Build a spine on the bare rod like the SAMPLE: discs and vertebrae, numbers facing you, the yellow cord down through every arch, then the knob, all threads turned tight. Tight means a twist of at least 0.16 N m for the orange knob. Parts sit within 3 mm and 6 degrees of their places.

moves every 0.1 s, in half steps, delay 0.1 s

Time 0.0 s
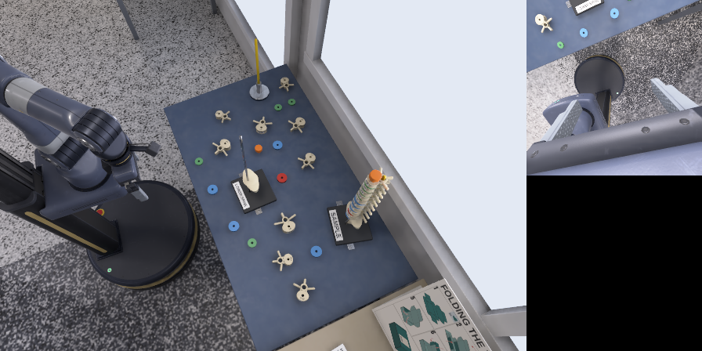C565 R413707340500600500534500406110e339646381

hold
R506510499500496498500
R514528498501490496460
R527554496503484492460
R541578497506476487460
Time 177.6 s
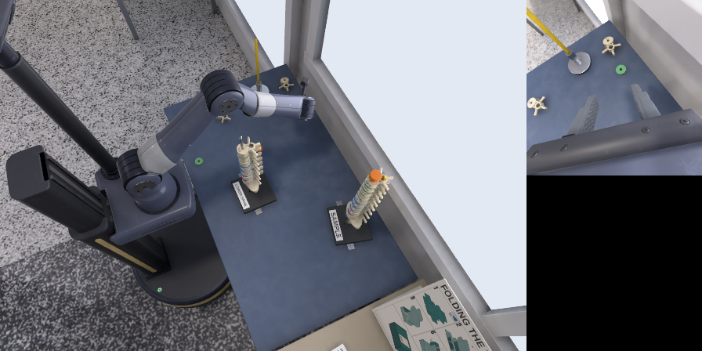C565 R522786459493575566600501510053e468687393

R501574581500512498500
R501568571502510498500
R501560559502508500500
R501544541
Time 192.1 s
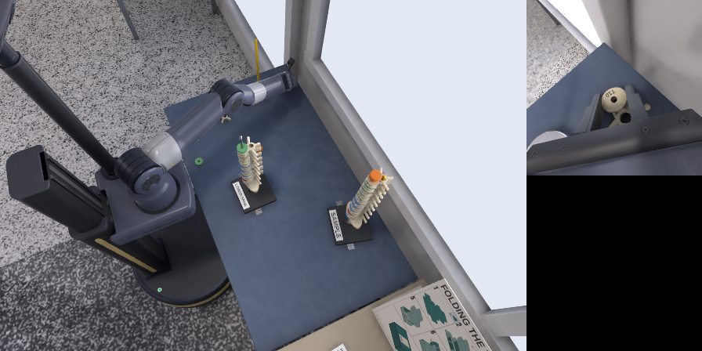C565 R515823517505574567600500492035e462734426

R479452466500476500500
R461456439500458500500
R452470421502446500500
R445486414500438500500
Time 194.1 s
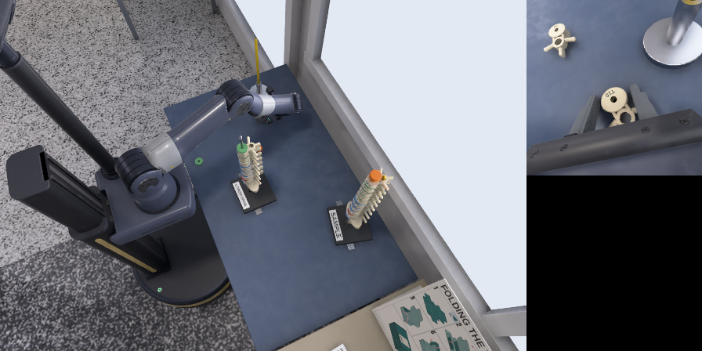C565 R486823470441574532548501588054e471721414

hold
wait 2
R503480496
R510460491502502500538
R518442487502512500500
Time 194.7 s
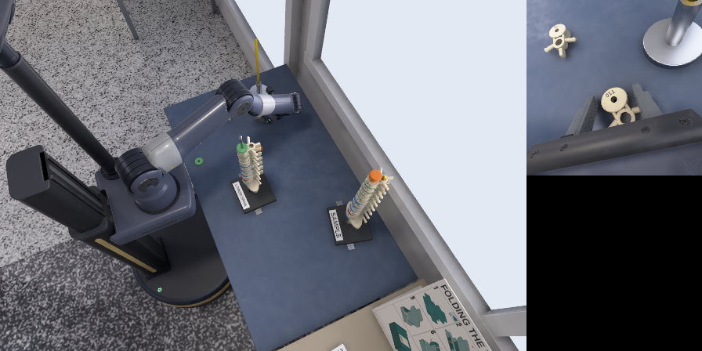C565 R486821470441574532548501588056e471720414

R521438481500526500500
R515454484500542500500
R504478487502554502500
R500490490502560502500
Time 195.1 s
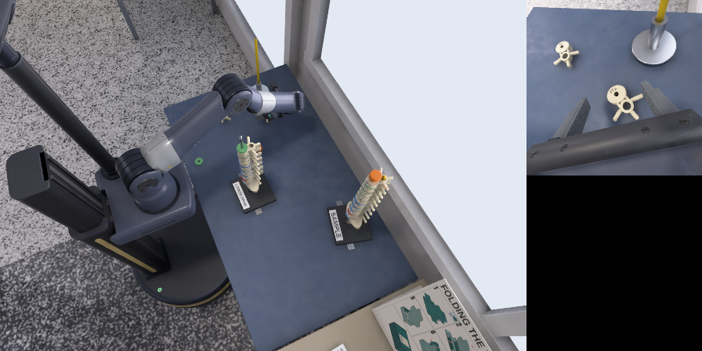C565 R490810467448574543564500577086e471707408

R500492490502562502500
R499494492502560500500
R499496492502560500500
R501494492500560500500
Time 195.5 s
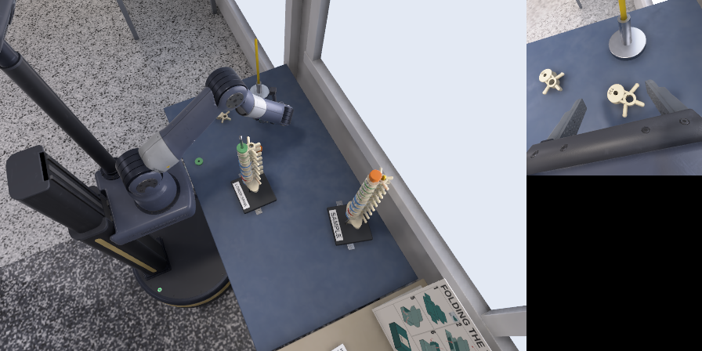C565 R491809465471573562591501541094e468695404

R503492492498560500500
R505492493498554500500
R505494493496544499500
R503494496496532499500
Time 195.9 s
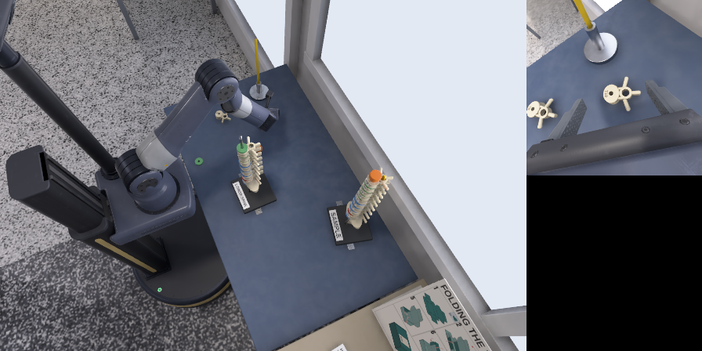C565 R491808464500573568600501499094e462687404

R502494498498522500500
hold
hold
hold
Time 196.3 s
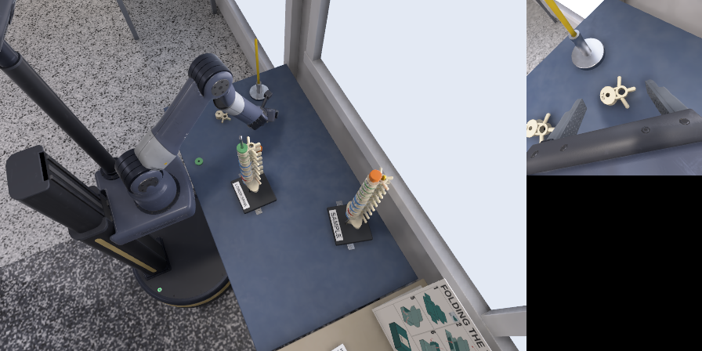C565 R492807463512575566598500482094e459685405

R501512506
R502526514
R505540521
R505544521500498500500
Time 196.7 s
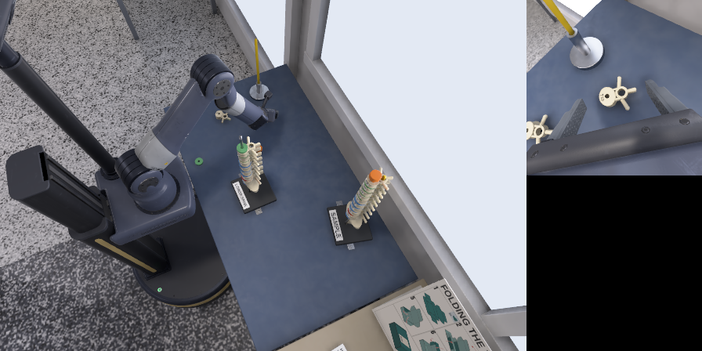C565 R492810465512575566598500482094e460688407

R503544519
R502538512
R501530504
R500520500
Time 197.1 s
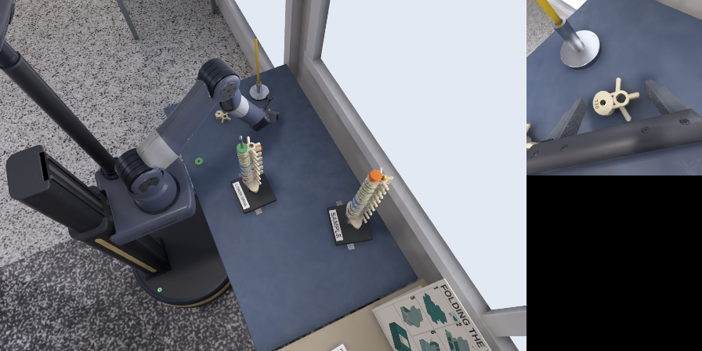C565 R493820469511575565599500483094e463697411

R500508500
hold
R498498498
R498498498500500498460
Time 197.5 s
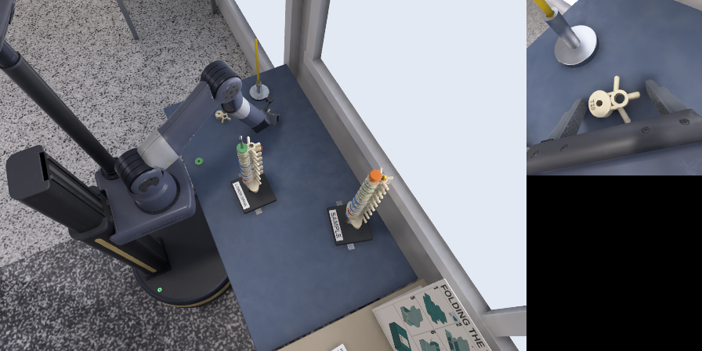C565 R494823470511575566599500483094e464699412

R500498498500500498460
R500498498500500500460
R498498498500500500460
R498498498502500500460
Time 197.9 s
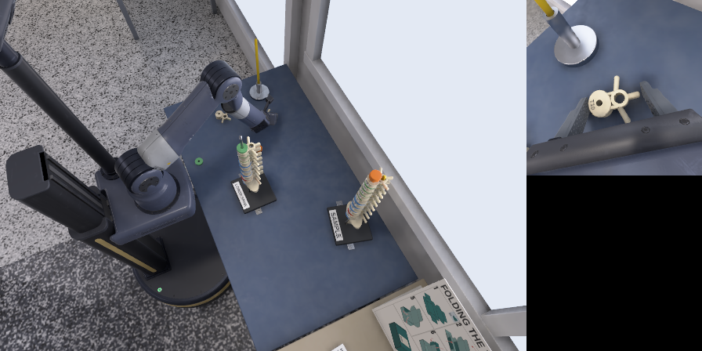C565 R494823470511575565599500483075e464699412

R498498498502500500490
R500498498500500500490
R500498498500500500490
hold
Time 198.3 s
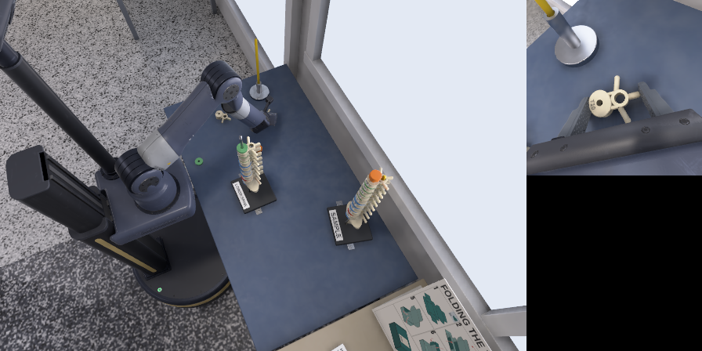C565 R493823469511574566599500483073e464699412

hold
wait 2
R498478498500498500500
R499454494500496500500
R501426482500492500500
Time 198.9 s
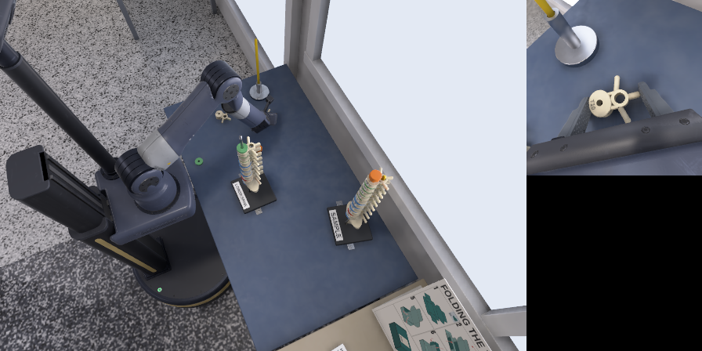C565 R494821470511574566599500484073e463698412

R501406470500488500500
R502396460498484500500
R503394454498482500500
R504398452498480502500
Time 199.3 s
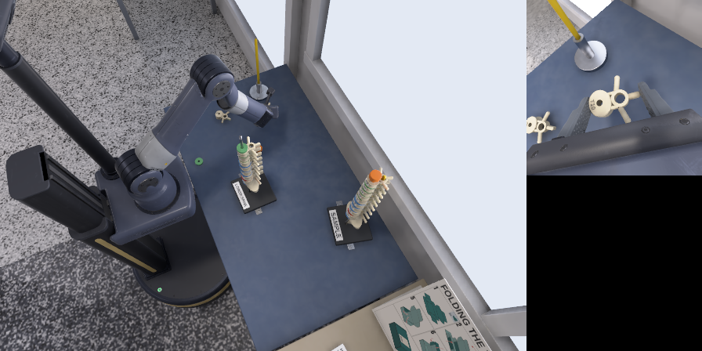C565 R494802464506575566600500492073e459683403

R504398448498480502500
R503402446496480501500
R501402445496480499500
R501402443496480499500
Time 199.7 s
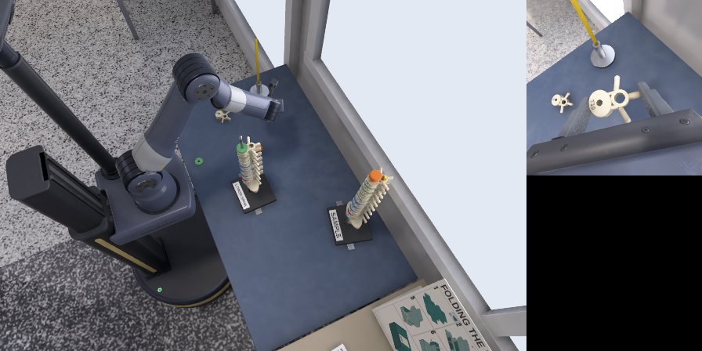C565 R496781454496576565600500506073e452669390

R500400439496480499500
R496404437496482501500
R492408434498482502500
R491410430498484500500
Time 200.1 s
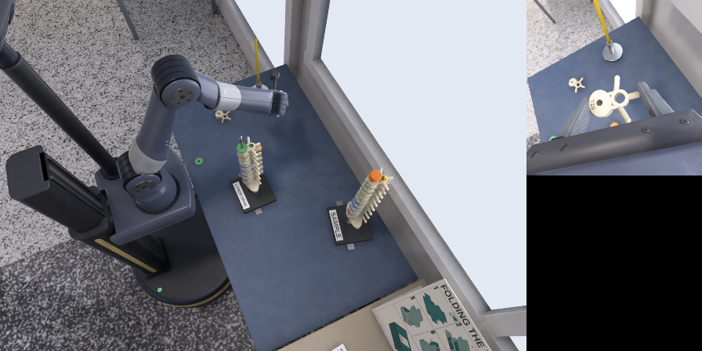C565 R496760441488578562598500520073e443660380

R490412427498486500500
R486414425500488500500
R482418422502488500500
R479422418502490502500
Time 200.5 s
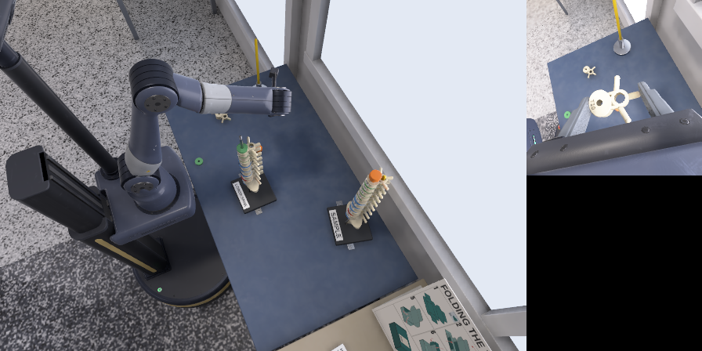C565 R494741426482578559596500530073e433653371

R477424415502492502500
R476428413504492503500
R474432413504494501500
R472436410504494501500
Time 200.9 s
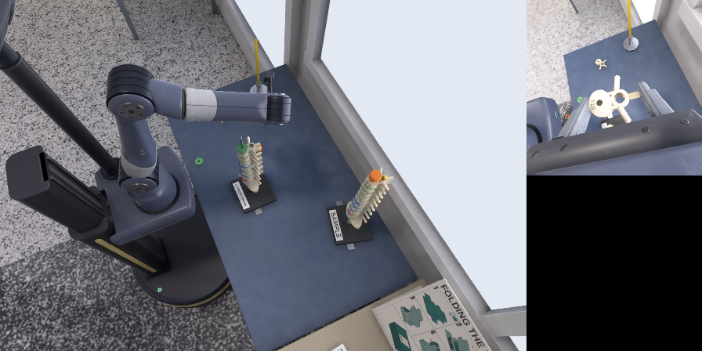C565 R490725408478577559594500535073e424649364

R470438412504494503500
R473448419506496503500
R475460429
R482478446504498503500
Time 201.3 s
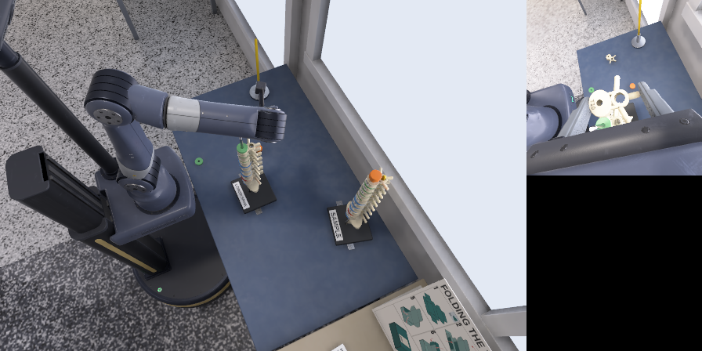C565 R484713389475575561593500538073e416647359

R489494468
R496502485
R497500495500498500500
hold
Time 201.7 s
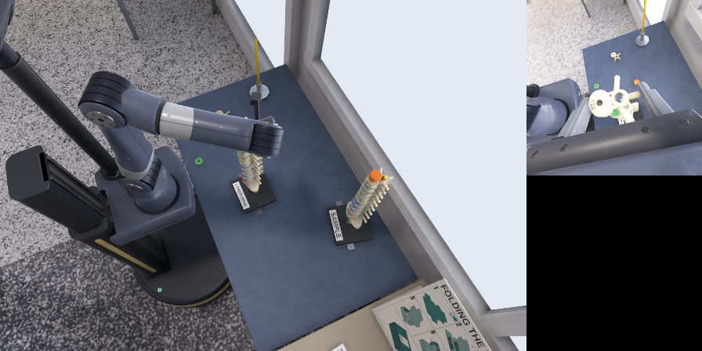C565 R481710381474574562592500538073e415647358

hold
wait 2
R502500500
hold
hold
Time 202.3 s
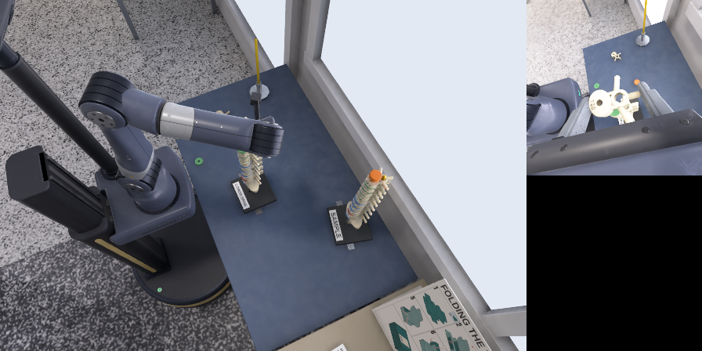C565 R481710381474574562592500539073e415647358

hold
R498510500
R498520500
R498524500
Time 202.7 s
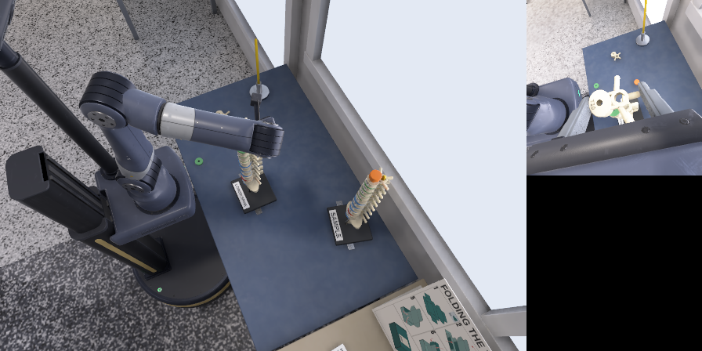C565 R481712381474574562592500539073e416647358

R500526500
R500536500
R498550500
R498556500
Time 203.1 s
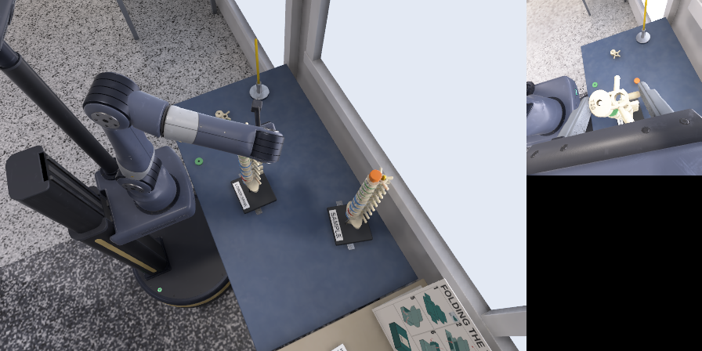C565 R481719381474574562592500539073e417648358

R500552498
R500540498
R500528498
R498514500
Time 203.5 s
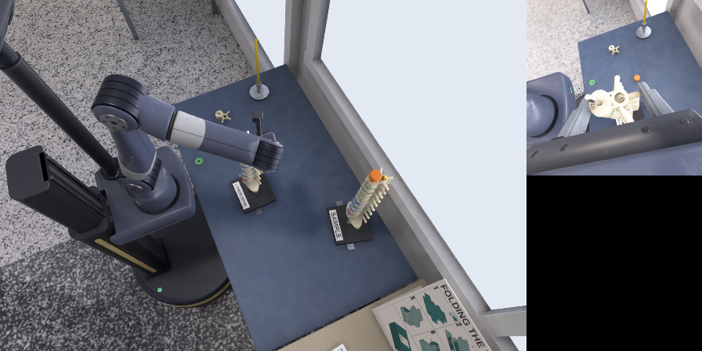C565 R481729381474574562592500539073e421649357

hold
hold
R500500500500500500515
hold
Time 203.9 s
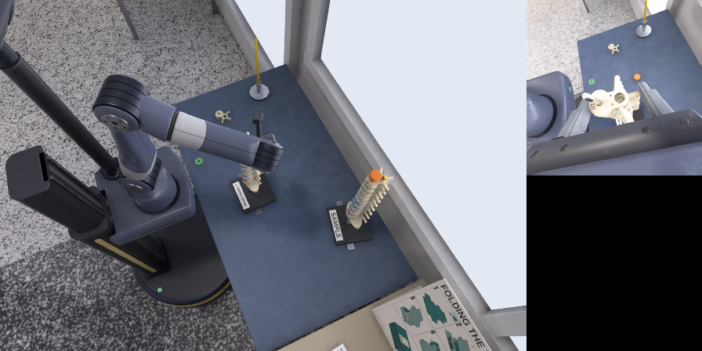C565 R481730381474574562592500539075e422649357

hold
hold
R501490494
R504474487
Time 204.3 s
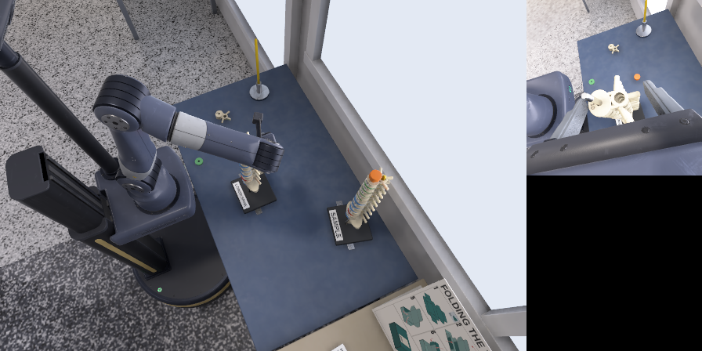C565 R481730381474574562592500539088e422649357

R500460490496508497500
R485454504490522496500
R469466529485536495500
R456488562480544497500
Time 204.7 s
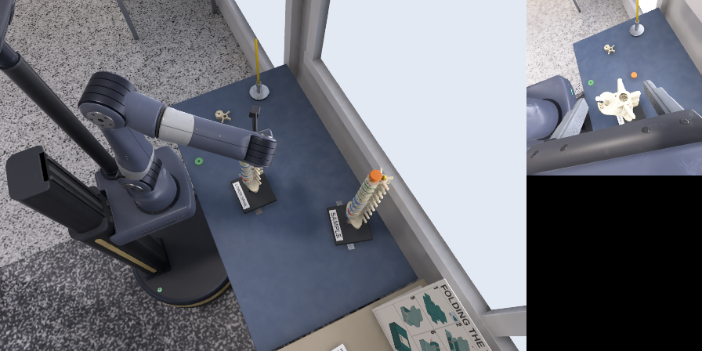C565 R480722381482578561596500528088e415647358

R451510579478550496500
R452524583478556498500
R457538576480558501500
R460552569481560505500
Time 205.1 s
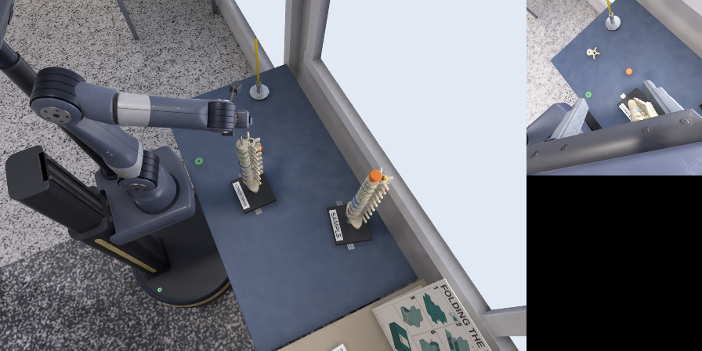C565 R470725397505587549599500490088e390646360

R462562559485560506500
R463570555487558506500
R466570547489552506500
R471568540493548505500
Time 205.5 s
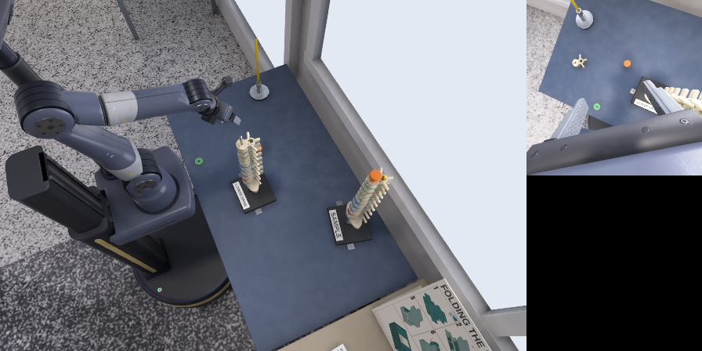C565 R461739410520592533586500449088e383647353

R477556531495538503500
R483540519497526504500
R490524511500516502500
R495510503
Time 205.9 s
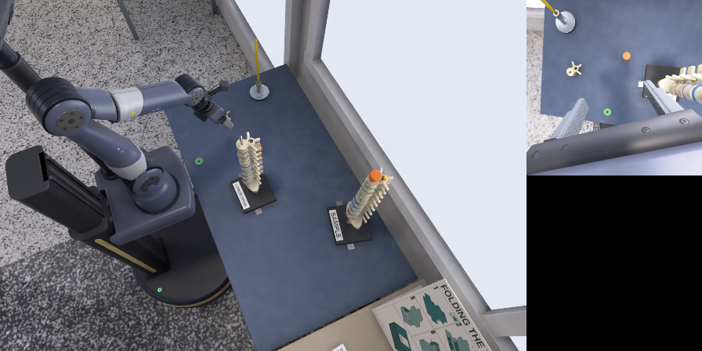C565 R456749416525594524570500429088e391646354

hold
hold
B497499500
B488494501
